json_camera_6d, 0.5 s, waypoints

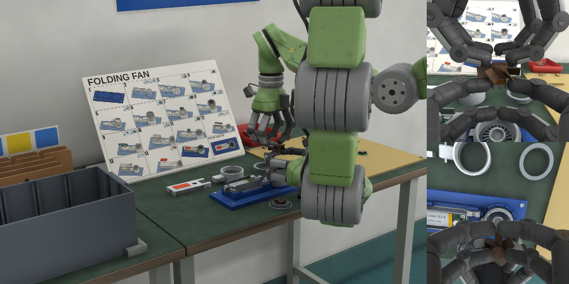R 142 7 1382, 3 95 31, 75 -23 63, 1, tips 18 -9 128, 18 7 127, -18 14 130, -18 -15 130. L 153 42 1383, -54 -25 80, 84 -19 51, 15, tips 18 17 131, 18 -15 130, -18 -7 131, -18 7 131. Base. Camera 1327, -3 -95 -31
{"right": {"position": [0.142, 0.007, 1.382], "rotation": [-0.665, -0.217, 0.715, 0.747, -0.227, 0.625], "gripper": 0.001, "thumb": [0.018, -0.009, 0.128], "index": [0.018, 0.007, 0.127], "middle": [-0.018, 0.014, 0.130], "ring": [-0.018, -0.015, 0.130]}, "left": {"position": [0.153, 0.042, 1.383], "rotation": [-0.029, -0.950, -0.310, 0.841, -0.191, 0.507], "gripper": 0.015, "thumb": [0.018, 0.017, 0.131], "index": [0.018, -0.015, 0.130], "middle": [-0.018, -0.007, 0.131], "ring": [-0.018, 0.007, 0.131]}, "base": [0.000, 0.000, 0.000]}

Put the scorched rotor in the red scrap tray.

{"right": {"position": [0.142, 0.007, 1.382], "rotation": [-0.664, -0.217, 0.715, 0.747, -0.227, 0.625], "gripper": 0.000, "thumb": [0.018, -0.010, 0.128], "index": [0.018, 0.007, 0.127], "middle": [-0.018, 0.006, 0.126], "ring": [-0.018, -0.007, 0.126]}, "left": {"position": [0.153, 0.042, 1.383], "rotation": [-0.028, -0.950, -0.310, 0.841, -0.191, 0.507], "gripper": 0.000, "thumb": [0.018, 0.009, 0.128], "index": [0.018, -0.006, 0.126], "middle": [-0.018, 0.001, 0.125], "ring": [-0.018, -0.001, 0.126]}, "base": [0.000, 0.000, 0.000]}
